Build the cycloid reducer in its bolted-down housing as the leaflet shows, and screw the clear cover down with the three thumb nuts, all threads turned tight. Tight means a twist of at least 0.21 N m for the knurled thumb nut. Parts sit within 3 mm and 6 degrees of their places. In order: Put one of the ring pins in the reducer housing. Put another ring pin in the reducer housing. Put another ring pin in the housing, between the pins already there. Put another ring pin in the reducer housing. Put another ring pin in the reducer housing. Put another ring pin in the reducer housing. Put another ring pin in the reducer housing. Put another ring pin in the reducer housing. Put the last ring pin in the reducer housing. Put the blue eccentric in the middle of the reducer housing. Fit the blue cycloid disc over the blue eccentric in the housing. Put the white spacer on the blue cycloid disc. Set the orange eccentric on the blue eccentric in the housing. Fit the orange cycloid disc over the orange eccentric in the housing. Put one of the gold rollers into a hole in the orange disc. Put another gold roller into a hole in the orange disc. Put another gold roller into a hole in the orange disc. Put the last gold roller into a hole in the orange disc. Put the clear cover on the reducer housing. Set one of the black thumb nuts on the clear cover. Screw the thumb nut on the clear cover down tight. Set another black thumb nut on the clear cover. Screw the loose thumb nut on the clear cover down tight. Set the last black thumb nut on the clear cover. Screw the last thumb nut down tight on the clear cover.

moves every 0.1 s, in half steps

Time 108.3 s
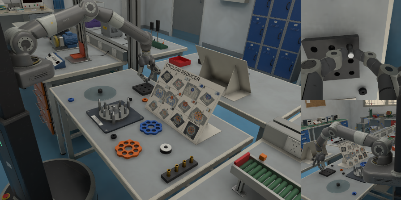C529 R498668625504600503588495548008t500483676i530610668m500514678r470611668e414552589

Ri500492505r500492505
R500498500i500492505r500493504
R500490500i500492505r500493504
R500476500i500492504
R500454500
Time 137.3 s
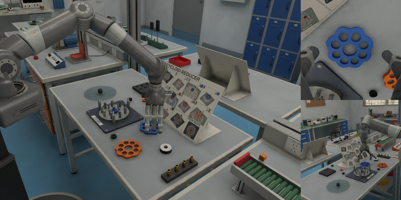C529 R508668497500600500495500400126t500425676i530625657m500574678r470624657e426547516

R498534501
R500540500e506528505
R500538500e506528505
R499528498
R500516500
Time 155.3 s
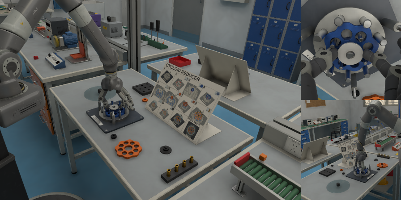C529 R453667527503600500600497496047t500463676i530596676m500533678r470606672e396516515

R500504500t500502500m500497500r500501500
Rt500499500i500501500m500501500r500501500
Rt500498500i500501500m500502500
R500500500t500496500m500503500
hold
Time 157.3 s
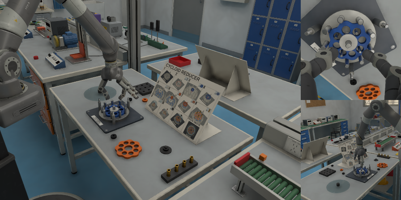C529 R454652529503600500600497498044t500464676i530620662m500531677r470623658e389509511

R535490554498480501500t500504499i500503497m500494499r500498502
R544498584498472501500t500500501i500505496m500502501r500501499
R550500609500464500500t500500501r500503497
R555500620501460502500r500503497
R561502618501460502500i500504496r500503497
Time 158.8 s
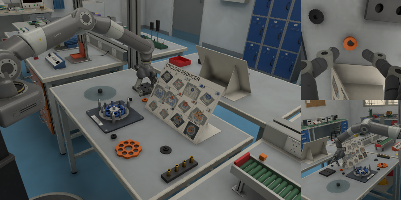C529 R495667571500600500579500562045t500465676i530619662m500533678r470621661e422554521

Ri500503497
Rr500503497
Ri500503497
R500504500i500503497
R500510500i500503497r500503497
R498520501
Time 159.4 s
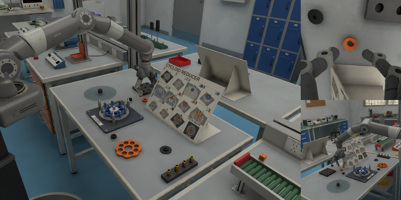C529 R496668571500600500579500562045t500465676i530616664m500533678r470619662e422554522

R498530501i500505496r500503497
R499536498r500503497
R499538498r500503497
R500530500i500505496e500524507
R500520500i500505496r500505496
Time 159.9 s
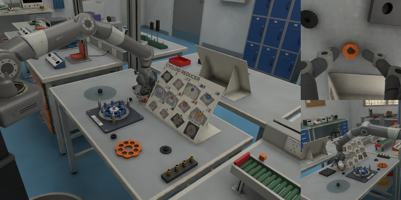C529 R495677571500600500579500562045t500465676i530621660m500533678r470615665e423560523

R500510500r500506495
Rt500502500m500498500r500509492
Rt500505500m500495500
hold
Rt500506500m500495500
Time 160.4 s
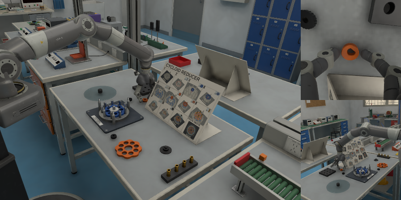C529 R495678571500600500579500562039t500467676i530623659m500529678r470620661e423561523

Rt500506500m500495500
Rm500495500
Rt500502500m500499500
Rt500503499i500501499m500496499r500504497
Rt500506498i500498502m500491497r500500499
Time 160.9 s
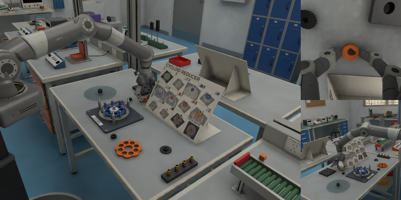C529 R495678571500600500579500562032t500470676i530622659m500526678r470622660e423561523

Rt500508497i500493506m500489496r500495504
Rt500508498i500491507m500489497r500492506
Ri500491507r500492506
Ri500493505r500492506
Ri500493505r500492505
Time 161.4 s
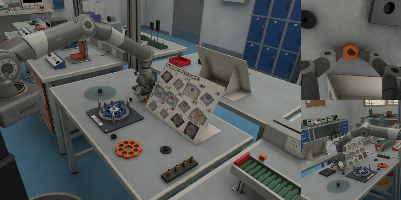C529 R495678571500600500579500562030t500471676i530611668m500525678r470611667e423561523

Rr500492505
R500502500i500496503r500492505
R500496500i500499501r500492505
R500484500
R500462500
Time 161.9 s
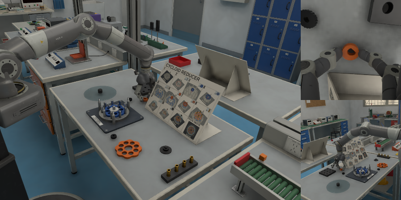C529 R495675571500600500579500562030t500471676i530607671m500525678r470600674e423560523

R498440501500498500500
R497426502500488500500
R496416501500476500500
R491422501498458501500
R488438504498438501500
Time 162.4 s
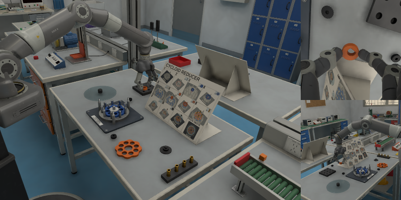C529 R494655571500600501561499580030t500471676i530607671m500525678r470599675e420546520

R486464505498428501500
R486484505500424500500
R485494503500422500500
R485498503498422501500
R485500506498422501500
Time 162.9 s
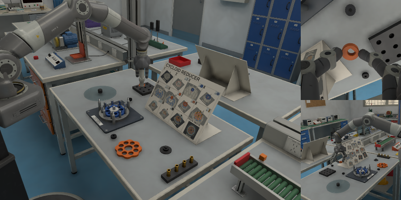C529 R490652573500600500491500600030t500471676i530607671m500525678r470599675e421540516

R486500505500422500500
R486500505500428500500
R488500504500436500500e499492496
R490510502500452500500
R494522502500472500500
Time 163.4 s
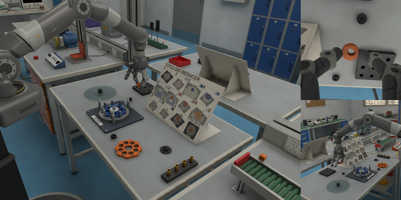C529 R486653574500600500437500578030t500471676i530607671m500525678r470599675e422538514

R497544500500488500500
R500564500500496500500
R500574500
R500572500
R500554500
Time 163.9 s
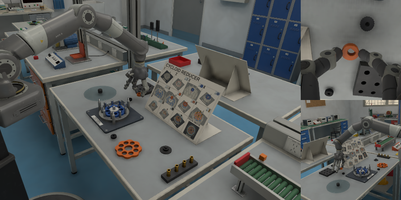C529 R486671574499600499435500576030t500471676i530607671m500525678r470599675e426548516

R500534500
R500516500
hold
hold
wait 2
R500502500
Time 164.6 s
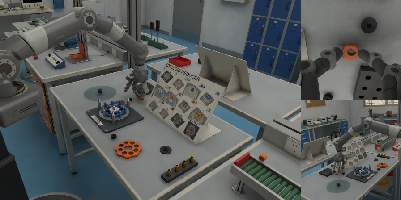C529 R486674574500600500435500576030t500471676i530607671m500525678r470599675e426551517

R500504500
R500508500
R500508500
R500508500
R500506500502498499500
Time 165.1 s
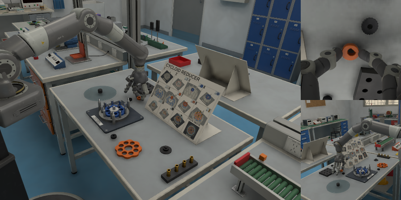C529 R486676574500600500435500576030t500471676i530607671m500525678r470599675e427552517

R500508500
R500506500
R500506500
R500504500
hold
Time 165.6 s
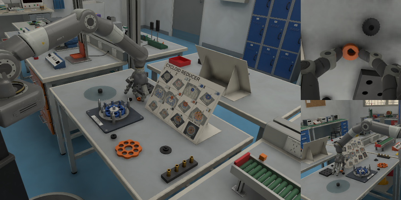C529 R486678574500600500434500575030t500471676i530607671m500525678r470599675e427553517

hold
Rt500506498m500490497
Rt500503500m500496499
Rt500499500m500501500
Rt500498500m500502500
Rt500497500m500503500
Rt500496500m500504500
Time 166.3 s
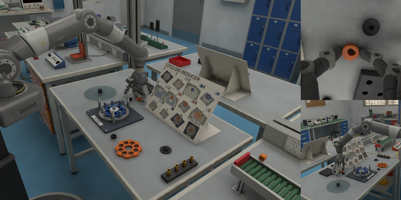C529 R486678574500600500434500575036t500469676i530607671m500528678r470599675e427553517

Rt500495500i500506495m500506500r500509494
Ri500512491r500515491
Rt500498500i500513490r500520487
Ri500511491r500514490
Ri500507494r500507494
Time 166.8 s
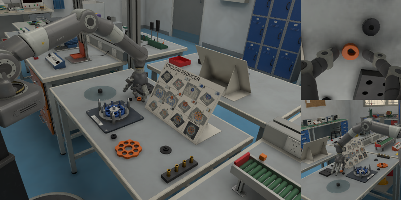C529 R486678574500600500434500575045t500465676i530621660m500533678r470618663e427553517

Rr500505496
Rr500505496
Ri500501499
Ri500501499r500504496
Rr500503497
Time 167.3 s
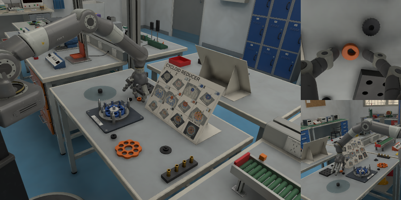C529 R486678574500600500434500575045t500465676i530624657m500533678r470623659e427553517

R500494500
R500486500
R500470500
R500456500
R500456500500494500500
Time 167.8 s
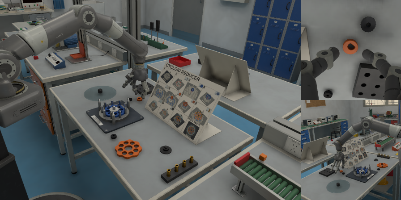C529 R486670574500600501434500575045t500465676i530624657m500533678r470625657e426549516

R500466500500482500500
R499482498498470501500
R499494498498460501500
R500500500500462500500
R500500500500472500500
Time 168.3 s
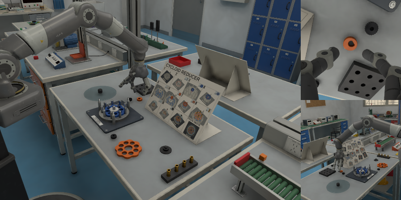C529 R486667574500600500414500552045t500465676i530625657m500533678r470625657e427546514

R502500499500486500500
R500500500500496500500
hold
hold
R500506500500498500500
R498512501
